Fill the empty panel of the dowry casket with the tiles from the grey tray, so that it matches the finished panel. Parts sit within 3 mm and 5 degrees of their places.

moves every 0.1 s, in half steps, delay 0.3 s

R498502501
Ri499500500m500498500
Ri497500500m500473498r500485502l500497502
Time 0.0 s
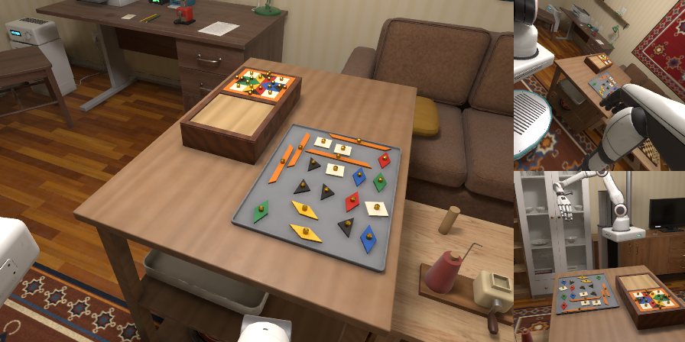C539 R493552246500600500513500599136t521485675i530648677m506649678r482650673l460647646e420461278

R498500504i494500500m501437479r501441491l502469509
Ri493500499m502425446r502418458l509424494
Rm503449441r503434425l510416453
Rm502481460r502473443l505453435
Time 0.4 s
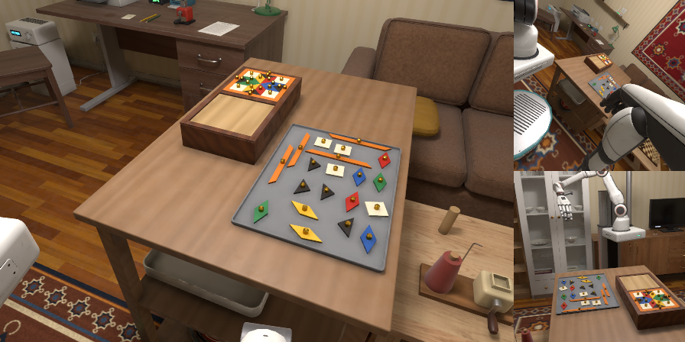C539 R493552246500600500513500599132t521485675i528648677m506628677r482637674l460643648e420462278

Rm501496486r501495474l502489452
Rm500499491l500500485
Rr501500497l501500497
Rr501500497l501500497 B500496500
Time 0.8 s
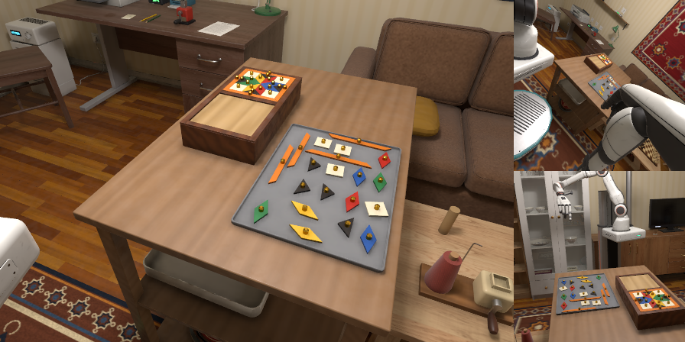C539 R493552246500600500513500599097t521484675i522643678m509562613r485557602l469554596e420461278

Rr500500497l500501496 B499486500
Rr500500497l500500498 B499473500
Rl500501499 B498460500
Rr500501498 B498450499
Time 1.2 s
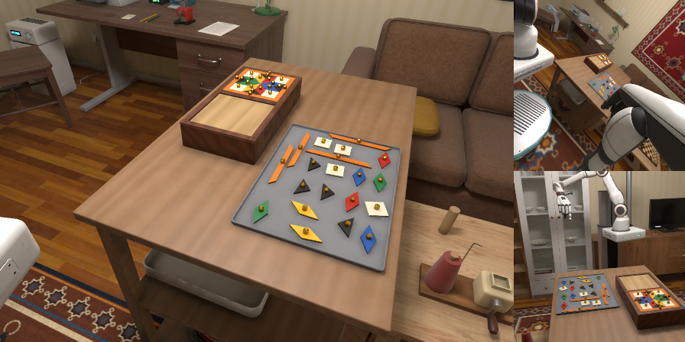C539 R494552246500600500513500599097t521484675i522643678m509562606r486556598l470555586e420461278

B497442499
B497438499
B497439500
B497442500
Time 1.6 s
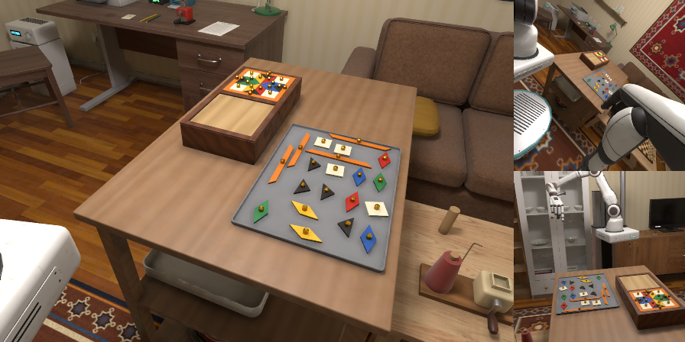C539 R512552243501600500513500599097t521484675i522643678m509562606r486557595l470556585e436461275

B497447500
B498456499
B499467500
B499481500
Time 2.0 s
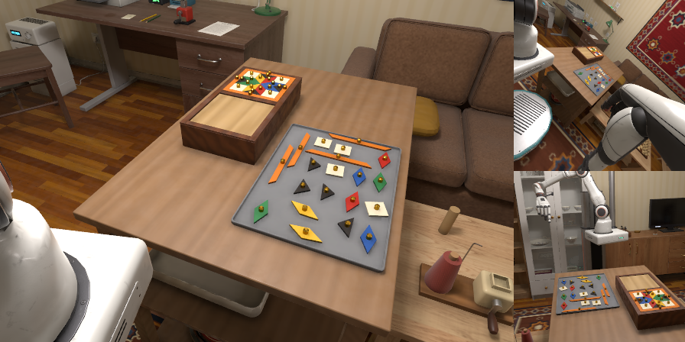C539 R539552238500600500513500599097t521484675i522643678m509562606r486557594l470556585e462462270

hold
hold
hold
hold
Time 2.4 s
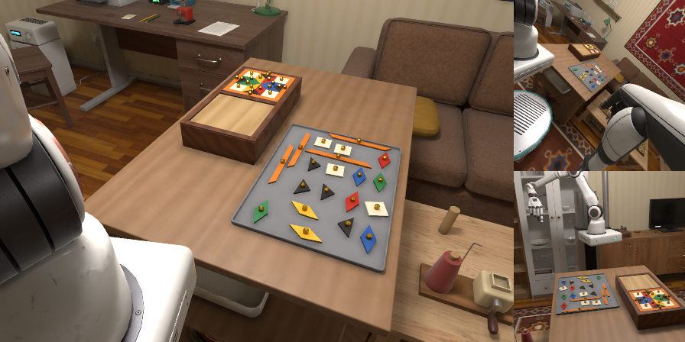C539 R551552236500600500513500599097t521484675i522643678m509562606r486557594l470556585e477461268

hold
hold
hold
R499498514t500501500i500501500
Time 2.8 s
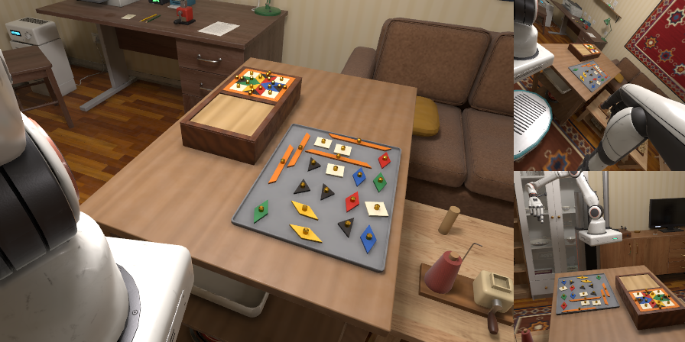C539 R550552236500600500514500599097t521484675i522643678m509562606r486557594l470556585e477461268

R499496530t500506501i500495500
R501498551500502500500t500511501i500490500
R504502570500504500500t500515501i500488500
R504506588t500513501i500489500
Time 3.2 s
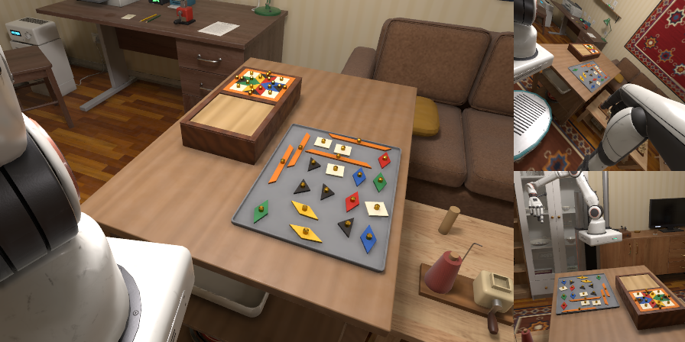C539 R550552237500600500514500599096t522485675i522643678m509562606r486557594l470556585e477461268

R503506600500502500500t500512500i500488500
R505508605t500511500i500489500
R505508605500502497500t500510500i500489500
R505510605502504499500t500510500i500489493
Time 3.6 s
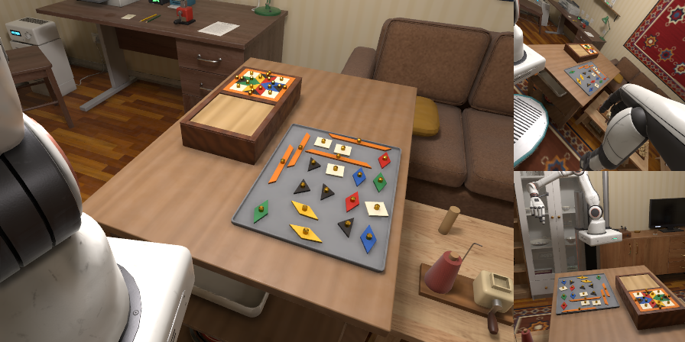C539 R551552253499600500515500599070t522502677i522627678m509562606r486557594l470556585e473458275

R503510607502504499500t500509498i500488486
R505510605t500509494i502488480
R505510605503502497500t500509488i502490486
R505512605503504497500t501509484i502490494
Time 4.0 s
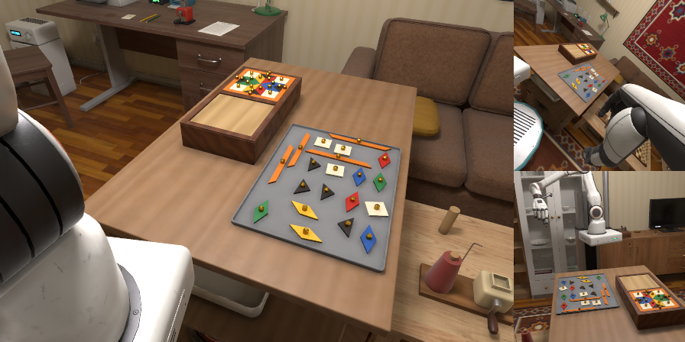C539 R552554276499600499518501598048t522516677i522610673m509562606r486557594l470556585e466455284

R505512605t500504490i501491499
R505512605503502497500t501507491i501489500
R505510605502502496500t501511495i500495500
R505512605502504496500t502510496i501495500
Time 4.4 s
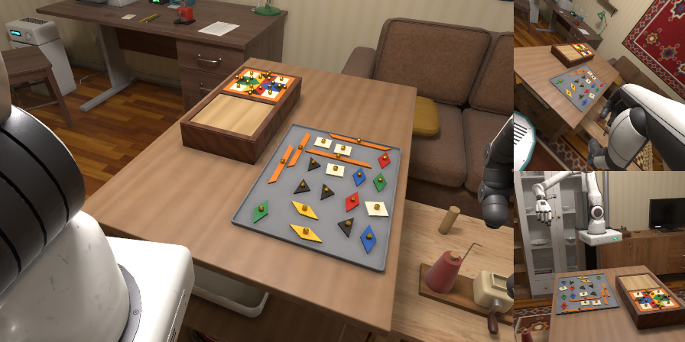C539 R553557299499600499520501598028t523529661i524595657m509562606r486557594l470556585e461454289

R506512604t501507499i500497500
R506512604503502497500t501506499
R506512604503502497500t500499499i500497499r500500499
R505512605503504497500t501506497i502491496m500500497r500500497l500500498
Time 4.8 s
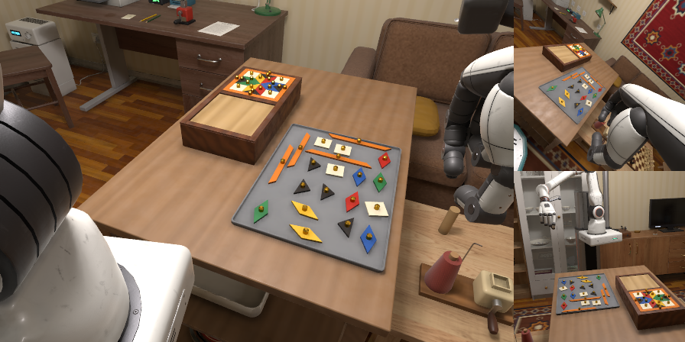C539 R554559321499600498521502598013t524540655i525587657m509561606r486557594l470556585e459454292

R505514605t500503500i500499500m500501500r500500499l501500500
R505512605503502497500t500505501i499503501r500500501l500500501
R506512604t500504499i500499499m500501500r499500500l501500500
R506512604503502497500t500501500i500501500m500500501r500500501l500500501
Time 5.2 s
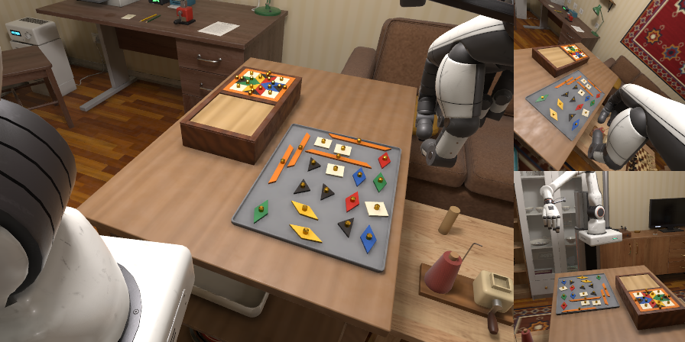C539 R555561344499600498523502597005t525545653i526581655m509561604r486557593l470556583e461454294

R506514604503504497500t500500501
R506514607i499503501
R508512606503504497500
R506512604
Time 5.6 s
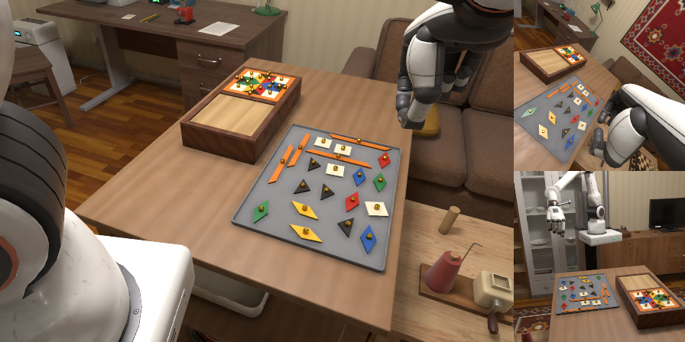C539 R556564367499600498525502597003t525548654i526584656m509562605r486557594l470556585e467455299

R505512603
R505514605505502496500
R506514604505504496500
R506514604
